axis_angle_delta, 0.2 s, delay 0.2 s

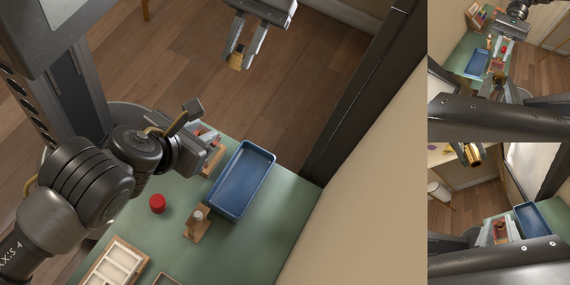R 413 -82 968, 8 76 -64, 99 -11 0, 27. L 405 37 1039, 6 -77 -64, -100 -8 1, 26. Camera 592 -389 1597, -21 42 -88, 85 53 5

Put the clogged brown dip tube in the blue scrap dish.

right position: 0.0 0.0 0.0; rotation: 0.01 0.04 1.00 0.5; gripper: 0.0
left position: 0.0 0.0 0.0; rotation: 0.49 0.61 0.62 0.2; gripper: 1.6
